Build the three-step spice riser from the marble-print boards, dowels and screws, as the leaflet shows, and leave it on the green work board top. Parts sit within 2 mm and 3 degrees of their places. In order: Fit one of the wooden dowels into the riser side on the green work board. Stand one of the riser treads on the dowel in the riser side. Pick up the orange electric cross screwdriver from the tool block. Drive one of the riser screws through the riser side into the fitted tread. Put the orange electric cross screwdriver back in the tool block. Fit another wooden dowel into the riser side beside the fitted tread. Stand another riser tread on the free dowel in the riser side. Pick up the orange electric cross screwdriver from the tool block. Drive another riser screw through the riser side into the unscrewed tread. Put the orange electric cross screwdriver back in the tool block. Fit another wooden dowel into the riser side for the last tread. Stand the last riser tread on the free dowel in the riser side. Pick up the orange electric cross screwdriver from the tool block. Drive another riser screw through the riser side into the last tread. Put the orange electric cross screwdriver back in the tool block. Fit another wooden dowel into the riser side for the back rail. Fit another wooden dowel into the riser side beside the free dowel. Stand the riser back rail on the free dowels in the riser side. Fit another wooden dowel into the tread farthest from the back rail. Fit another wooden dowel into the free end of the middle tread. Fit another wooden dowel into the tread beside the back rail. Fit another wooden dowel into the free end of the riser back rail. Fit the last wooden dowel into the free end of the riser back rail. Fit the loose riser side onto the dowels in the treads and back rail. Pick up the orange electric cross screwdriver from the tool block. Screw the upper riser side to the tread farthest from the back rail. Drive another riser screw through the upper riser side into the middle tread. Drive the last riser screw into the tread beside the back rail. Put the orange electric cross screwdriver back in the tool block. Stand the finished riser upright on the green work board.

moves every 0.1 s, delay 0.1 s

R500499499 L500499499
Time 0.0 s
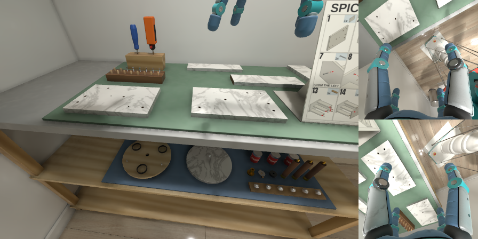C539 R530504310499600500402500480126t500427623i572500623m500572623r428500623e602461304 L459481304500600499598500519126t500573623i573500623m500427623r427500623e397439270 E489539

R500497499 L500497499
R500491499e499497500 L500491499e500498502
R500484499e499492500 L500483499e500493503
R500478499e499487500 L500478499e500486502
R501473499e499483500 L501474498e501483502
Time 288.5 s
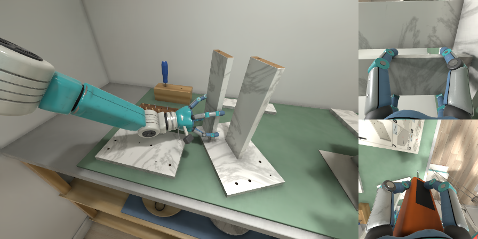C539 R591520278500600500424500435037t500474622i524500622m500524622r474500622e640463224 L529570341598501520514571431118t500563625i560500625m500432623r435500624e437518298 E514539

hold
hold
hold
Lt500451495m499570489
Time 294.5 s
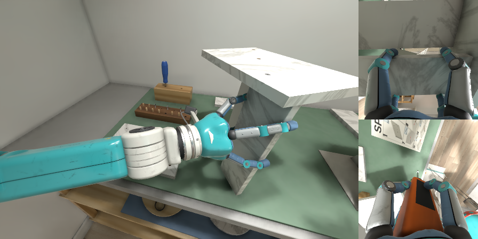C539 R589498280500600500433501426037t500474622i524500622m500524622r474500622e638456227 L538545299597500526482429568118t500563625i560500625m500432623r435500624e416541268 E514539

R494441506500490500500e489472511 Lt499451495m492568490
R489447510500486500500e485466513 Lt499451495i434500481m492568490
R484455516500481500500e481466517 Lt499451495m492568490
R476471525500475500500e478475525 Lt499451495m492568489
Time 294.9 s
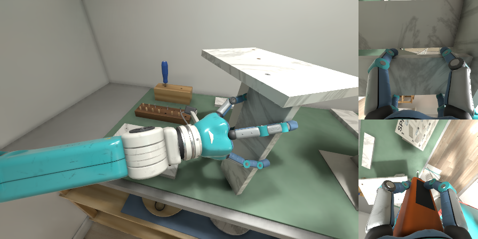C539 R585474284500600500448500415037t500474622i524500622m500524622r474500622e633444232 L538545299597500526482429568118t500563625i560500625m500432623r435500624e416542268 E514539

R469484533501468500500e473482533 Lt499451495m492568489
R463493539501463500500e468490540 Lt499451495m492568490
R461496541501461500500e464491539 Lt499451495m492567490
R460498542501459500500e460494539 Lt499451495i435500481m492567490
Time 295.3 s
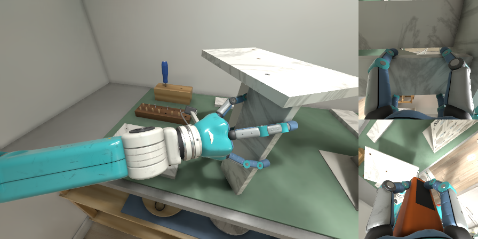C539 R571469299500600500494500400037t500474622i524500622m500524622r474500622e622436246 L538545299597500526482429568118t500563625i560500625m500432623r435500624e416542268 E514539

R461498542501459500500e457498537 Lt499451495m492567489
R461498541501459500500e454496532 Lt499451495m492567489
R463498539501460500500e453498528 Lt499451495m492567490
R467497535502462500500e455503524 Lt499451495m491567490
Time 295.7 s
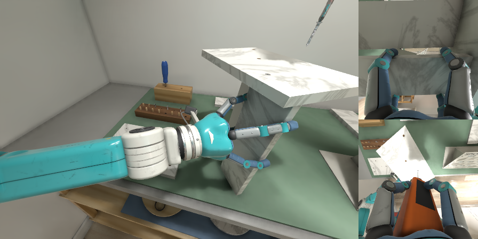C539 R555469317500600499553499415037t500474622i524500622m500524622r474500622e603434262 L538545299597500526482429568118t500563625i560500625m500432623r435500624e416542268 E514539

R473499528501466500500e460505519 Lt499451495i435500482m491567490
R482498519501474500500 Lt499451495m491567490
R491498510501483500500 Lt499451495m491567490
R497498504 Lt499451495m491567490
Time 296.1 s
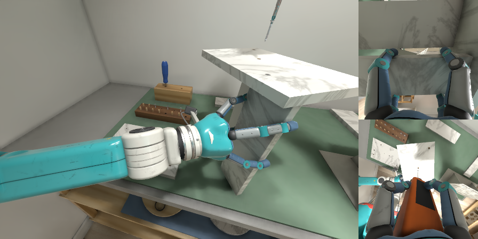C539 R544469328501600500584499446037t500474622i524500622m500524622r474500622e586435271 L538545299597500526482429568118t500563625i560500625m500432623r435500624e417542268 E514539

R499498500500498501500 Lt499451495m491567490
Lt499451495m491567490
Lt499451495m491567489
Lt499451495i436500482m491567489
Lt499451495m491567489
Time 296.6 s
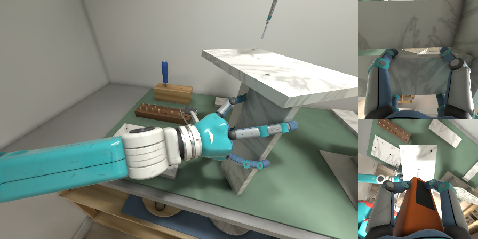C539 R544469329500600500586500450037t500474622i524500622m500524622r474500622e584435272 L538545299597500526482429568118t500563625i560500625m500432623r435500624e416542268 E514539

Lt499451495m491567489
Lt499451495m491567490
Lt499451495i436500483m490567490
R501501499 Lt499451495m490567490
R502505499 Lt499451495m490567490
R503509498501500499500 Lt499451495m490567490
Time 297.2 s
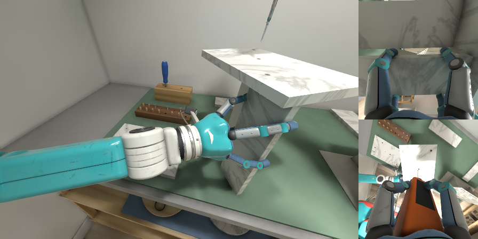C539 R544470329500600500586500450037t500474622i524500622m500524622r474500622e584436272 L538545299597500526482429568118t500563625i560500625m500432623r435500624e417542268 E514539

R503511497 Lt499451495m490567490
R502510498 Lt499451495m490567489r576500479
R502507499 Lt499451495m490567489
R501502499 Lt499451495i437500483m490567489
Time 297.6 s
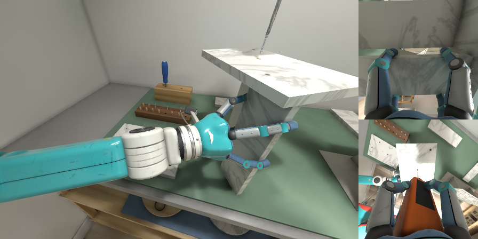C539 R545475328501600501586500450037t500474622i524500622m500524622r474500622e588438272 L538545299597500526482429568118t500563625i560500625m500432623r435500624e416542268 E514539

Lt499451495m490567490
Lt499451495m490567490
Lt499451495m490567489
Lt499451495i437500484m490567490
Lt499451495m489566490
R499498499 Lt499451495m489566490
Lt499451495m489566490
R498500499 Lt499451495m489566490
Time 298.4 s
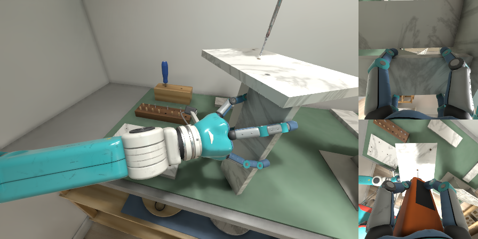C539 R545476328501600501586500450037t500474622i524500622m500524622r474500622e588439272 L538545299597500526482429568118t500563625i560500625m500432623r435500624e416542268 E514539

R499502499 Lt499451495m489566490
R500503499 Lt499451495m489566490
R500503499 Lt499451495m489566490
R500502499 Lt499451495i438500484m489566490
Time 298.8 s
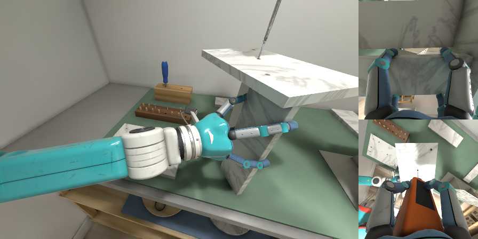C539 R545477328501600501586500450037t500474622i524500622m500524622r474500622e589439272 L538545299597500526482429568118t500563625i560500625m500432623r435500624e416542268 E514539

R500500499 Lt499451495m489566490
Lt499451495m489566490
Lt499451495m489566490
Lt499451495i438500485m489566490
R500501499 Lt499451495m488566490
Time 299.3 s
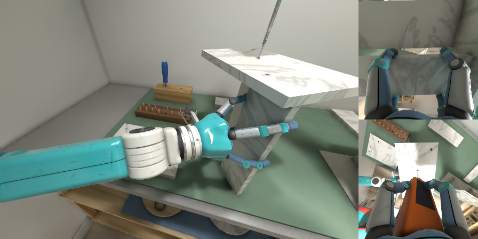C539 R545478328501600501586500450037t500474622i524500622m500524622r474500622e589440272 L538545299597500526482429568118t500563625i560500625m500432623r435500624e416542268 E514539

R500507499 Lt499451495m488566490
R500512499 Lt499451495m488566490
R500513500 Lt499451495m488566490
R500513500 Lt499451495m488566490
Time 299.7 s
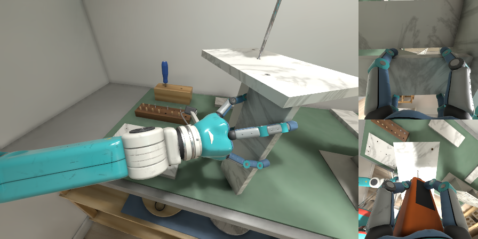C539 R545482328500600501586500450037t500474622i524500622m500524622r474500622e590442272 L538545299597500526482429568118t500563625i560500625m500432623r435500624e416542268 E514539

R501518500 Lt499451495m488566490
R502520501 Lt499451495i439500485m488566490
Lt499451495m488566490
R502519501 Lt499451495m488566490
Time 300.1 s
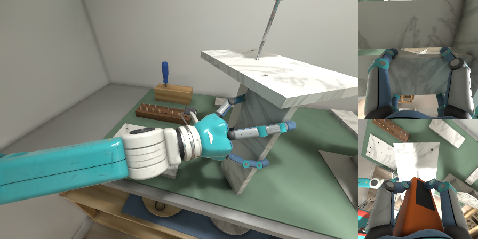C539 R545482328500600502587502450037t500474622i524500622m500524622r474500622e591442273 L538546300597500526481429568118t500564625i560500625m500432623r435500624e417542268 E514539

Lt499451495m488566490
Lt499451495m488566490
Lt499451495m488566490
Lt499451495m487566490
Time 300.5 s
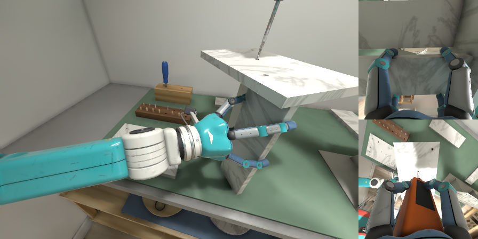C539 R545483328500600502587501450037t500474622i524500622m500524622r474500622e591442273 L538545299596500526481429568118t500564625i560500625m500432623r435500624e417542268 E514539

Lt499451495i439500486m487566490
Lt499451495m487565490
R502517502 Lt499451495m487565490
Lt499451495m487565490
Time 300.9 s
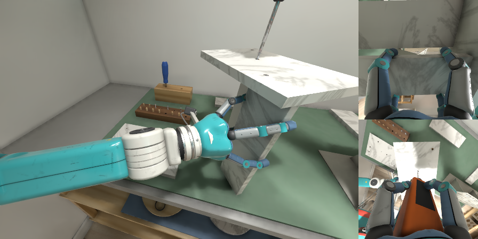C539 R545483328500600502587501450037t500474622i524500622m500524622r474500622e591442273 L538545299596500526481429568118t500564625i560500625m500432623r435500624e417542268 E514539

Lt499451495m487565490
Lt499451495m487565490
R502516502 Lt499451495m487565490
R502516502 Lt499451495m487565490
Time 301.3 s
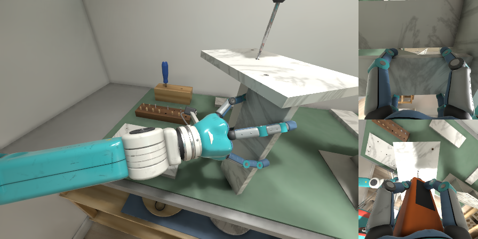C539 R545483328500600502587501450037t500474622i524500622m500524622r474500622e591443273 L538545299597500526481429568118t500564625i560500625m500432623r435500624e417542268 E514539

R502517502 Lt499451495m487565490
R502517501 Lt498451495m488565490
R502518501 Lt498451495i440501486m488565490
Lt498451495m488565490
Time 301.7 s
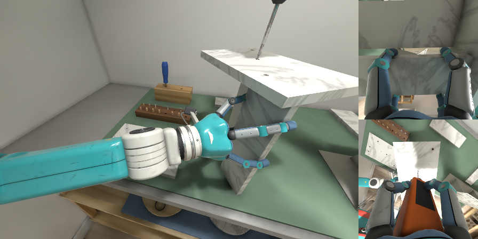C539 R545484328500600502587501451037t500474622i524500622m500524622r474500622e591443273 L538545299597500526481429568118t500564625i560500625m500432623r435500624e417542268 E514539

Lt498451495i440501486m488565490
R502518502499501499500 Lt498451495i440501486m488565490
Lt498451495i440501486m488565490
Lt498451495i440501486m488565490
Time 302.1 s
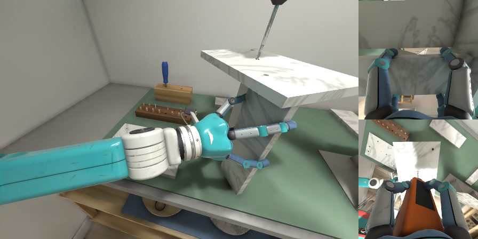C539 R545484328500600502587501451037t500474622i524500622m500524622r474500622e591443273 L538545299597500526481429568118t500564625i560500625m500432623r435500624e417542268 E514539

R502518502 Lt498451495i440501486m488565490
Lt498451495i440501486m488565490
R502518502 Lt498451495i440501486m488565490r576501479
Lt498451495i440501486m488565490r576501479
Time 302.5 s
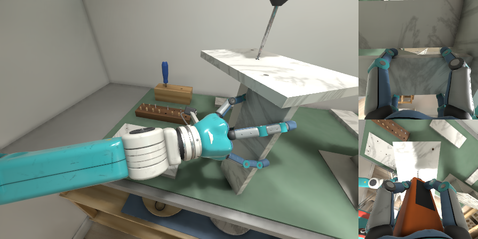C539 R545484328500600502587501451037t500474622i524500622m500524622r474500622e591443273 L538545299596500526481429568118t500564625i560500625m500432623r435500624e417542268 E514539

R502518502 Lt498451495i440501486m488565490r576501479
Lt498451495i440501486m488565490r576501479
R502518502 Lt498451495i440501486m488565490r576501479
Lt498451495i440501486m488565490
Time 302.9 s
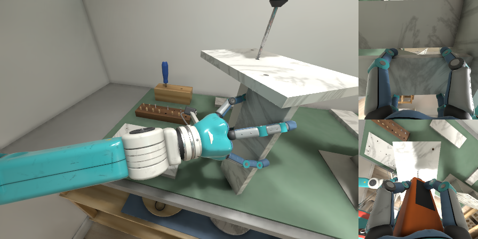C539 R545485328500600502587501451037t500474622i524500622m500524622r474500622e591443273 L538545299596500526481429568118t500564625i560500625m500432623r435500624e417542268 E514539

Lt498451495i440501486m488565490
Lt498451495i440501486m488565490
Lt498451495i440501486m488565490
Lt498451495i440501486m488565490
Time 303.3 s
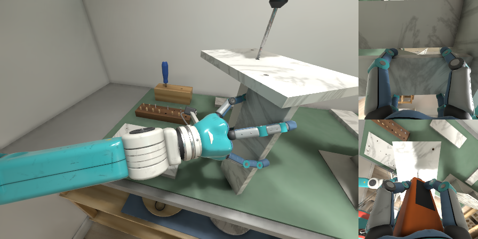C539 R545485328500600502587501451037t500474622i524500622m500524622r474500622e591444273 L538545299597500526481429568118t500564625i560500625m500432623r435500624e417542268 E514539

R502517502 Lt498451495i440501486m488565490
R502517501 Lt498451495i439501486m488565490
R502518501 Lt498451495i439501486m488565490
Lt498451495i440501486m488565491r576501479
